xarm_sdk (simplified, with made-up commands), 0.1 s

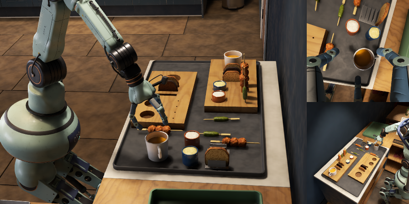R 426 -214 945, 37 -4 -93, -22 -97 -5, 102, tips 0 -59 146, 51 29 147, -51 30 147. Base. Camera 717 -1623 1837, -18 85 -50, 98 16 -7
arm.set_servo_cartesian([426.1, -214.4, 944.9, -177.2, -21.9, -14.0])
arm.set_gripper_position(608)
arm.move_thumb(0.0, -58.7, 146.3)
arm.move_index(50.8, 29.3, 146.6)
arm.move_middle(-51.2, 29.7, 146.7)
base.move(0.0, 0.0, 0.0)

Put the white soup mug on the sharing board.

arm.set_servo_cartesian([428.1, -240.7, 931.5, -179.7, -18.5, -19.4])
arm.set_gripper_position(610)
arm.move_thumb(0.0, -58.9, 146.3)
arm.move_index(51.1, 29.4, 146.6)
arm.move_middle(-51.2, 29.9, 146.4)
base.move(-0.2, -0.1, 0.0)
